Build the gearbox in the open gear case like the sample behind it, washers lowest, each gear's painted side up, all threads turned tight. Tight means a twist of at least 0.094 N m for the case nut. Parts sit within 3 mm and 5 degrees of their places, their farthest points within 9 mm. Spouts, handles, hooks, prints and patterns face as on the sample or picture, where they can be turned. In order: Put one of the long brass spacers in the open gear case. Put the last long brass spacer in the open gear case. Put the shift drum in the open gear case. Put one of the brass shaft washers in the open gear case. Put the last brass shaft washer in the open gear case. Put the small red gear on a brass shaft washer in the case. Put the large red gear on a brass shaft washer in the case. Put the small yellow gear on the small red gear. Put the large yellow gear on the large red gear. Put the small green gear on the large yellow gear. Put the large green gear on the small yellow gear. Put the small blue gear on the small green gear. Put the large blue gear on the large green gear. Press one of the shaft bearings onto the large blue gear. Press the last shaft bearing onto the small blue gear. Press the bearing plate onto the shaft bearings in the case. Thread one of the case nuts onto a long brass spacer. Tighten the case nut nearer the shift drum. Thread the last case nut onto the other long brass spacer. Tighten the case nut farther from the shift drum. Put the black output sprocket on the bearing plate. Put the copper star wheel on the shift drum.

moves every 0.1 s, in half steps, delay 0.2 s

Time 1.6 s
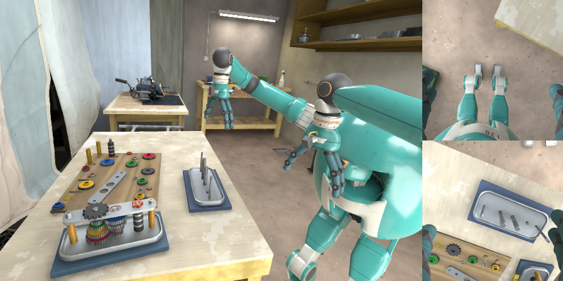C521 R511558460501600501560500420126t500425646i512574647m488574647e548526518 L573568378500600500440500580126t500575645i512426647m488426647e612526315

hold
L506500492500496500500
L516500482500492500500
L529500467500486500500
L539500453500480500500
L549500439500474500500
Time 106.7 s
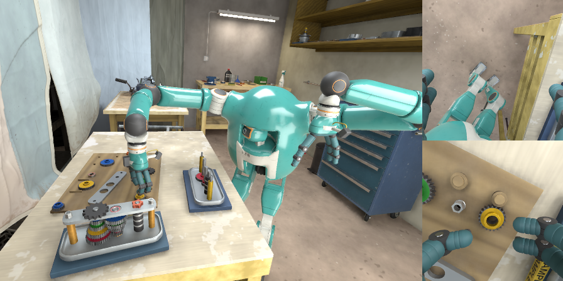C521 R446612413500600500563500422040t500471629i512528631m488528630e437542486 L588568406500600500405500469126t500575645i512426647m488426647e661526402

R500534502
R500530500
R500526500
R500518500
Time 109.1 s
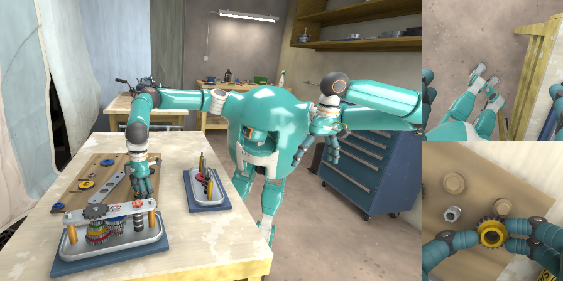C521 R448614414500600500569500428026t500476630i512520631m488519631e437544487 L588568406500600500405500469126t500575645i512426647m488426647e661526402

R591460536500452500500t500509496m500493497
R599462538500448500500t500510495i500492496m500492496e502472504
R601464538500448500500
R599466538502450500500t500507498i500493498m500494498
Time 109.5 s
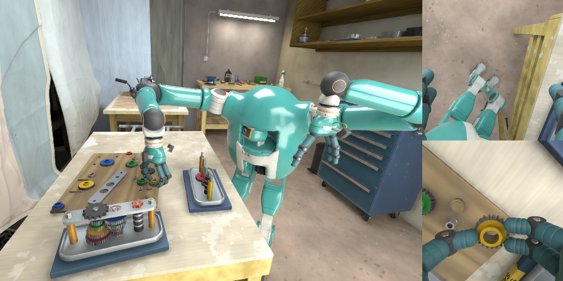C521 R463606419500600500586500450024t500477629i512519631m488518630e436538489 L588568406500600500405500469126t500575645i512426647m488426647e661526402

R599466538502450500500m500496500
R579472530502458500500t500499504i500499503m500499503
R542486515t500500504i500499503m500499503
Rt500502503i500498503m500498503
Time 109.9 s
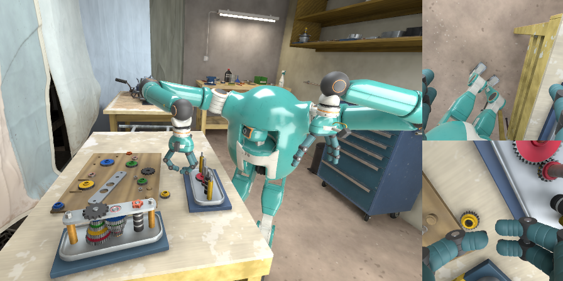C521 R485598427499600500599501485005t500488626i512510627m488510627e438535485 L588568406500600500405500469126t500575645i512426647m488426647e661526402

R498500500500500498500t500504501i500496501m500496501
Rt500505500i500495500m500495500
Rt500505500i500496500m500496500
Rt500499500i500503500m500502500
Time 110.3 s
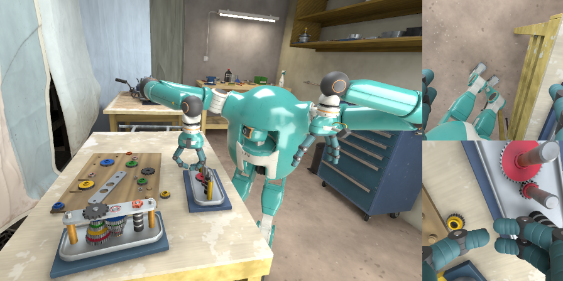C521 R487597428500600500599500490000t500490629i512507631m488507631e439535485 L588568406500600500405500469126t500575645i512426647m488426647e661526402

R490508498500514500500t500489500i500513500m500513500
R478520493500532500500t500481501i500517500m500520500
R466532489500550500500t500482501i500517500m500517500
R456540485500562500500i500512500m500512500
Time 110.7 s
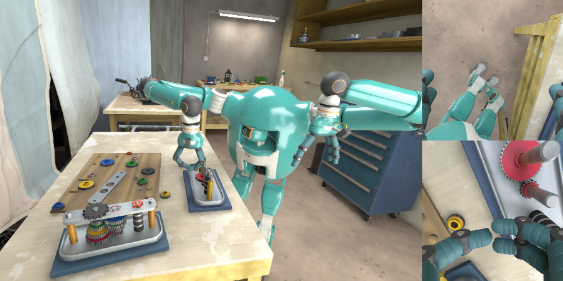C521 R486598428500600500599500483010t500486630i512513631m488513631e438536486 L588568406500600500405500469126t500575645i512426647m488426647e661526402

R452544485500568500500
R452544483498570500500
R454542485498568498500e496512508
R454540485500566498500t500500499i500501500
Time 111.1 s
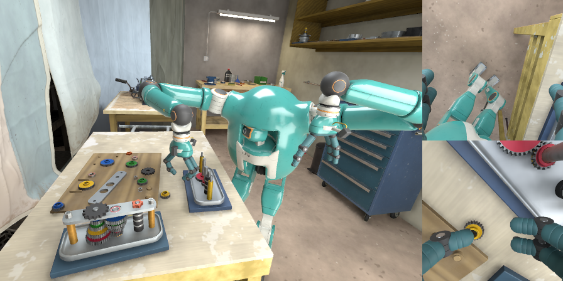C521 R477607425500600500581501441039t500471630i512527631m488527631e437540488 L588568406500600500405500469126t500575645i512426647m488426647e661526402

R462534487500556500500
R472528491500542500500
R484514494498524500500
R494504498
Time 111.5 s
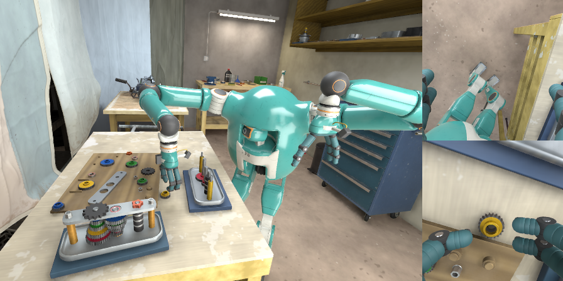C521 R468615422500600501547500412040t500471629i512528631m488528631e436543488 L588568406500600500405500469126t500575645i512426647m488426647e661526402

R500500500
hold
hold
R500506500
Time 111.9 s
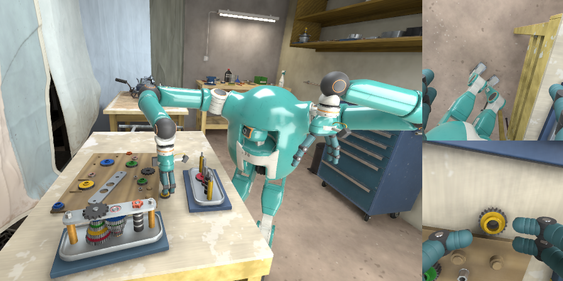C521 R467616422500600500541500409040t500471629i512528631m488528631e436543489 L588568406500600500405500469126t500575645i512426647m488426647e661526402

R500516500
R502524500
R502526500
R500522498
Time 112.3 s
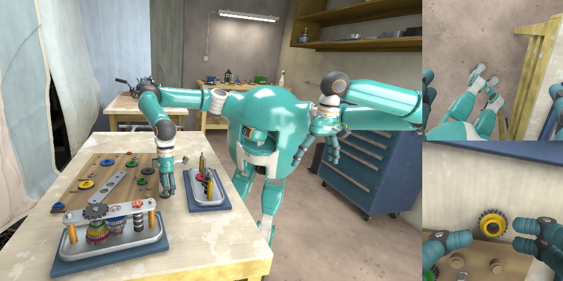C521 R467619422500600500541500409040t500471629i512528631m488528631e436544488 L588568406500600500405500469126t500575645i512426647m488426647e661526402

R498516498
R500510500
hold
hold
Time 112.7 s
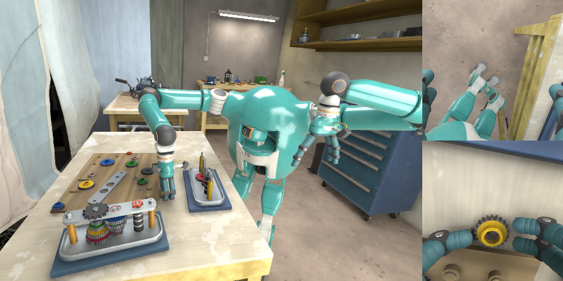C521 R467623422500600500541500409040t500471629i512528631m488528631e436546488 L588568406500600500405500469126t500575645i512426647m488426647e661526402

Rt500502500i500498500m500498500
Rt500506500i500495500m500495500
Rt500505500i500495500m500495500
Ri500495500m500495500
Rt500502500i500495500m500495500
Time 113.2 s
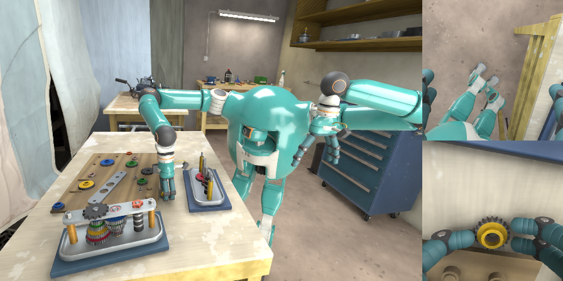C521 R467623422500600500541500409032t500475629i512524631m488524631e436546488 L588568406500600500405500469126t500575645i512426647m488426647e661526402

Rt500502500i500495500m500495500
Rt500498500i500495500m500495500
Rt500499500i500499500m500499500
Rt500504498i500498498m500497498
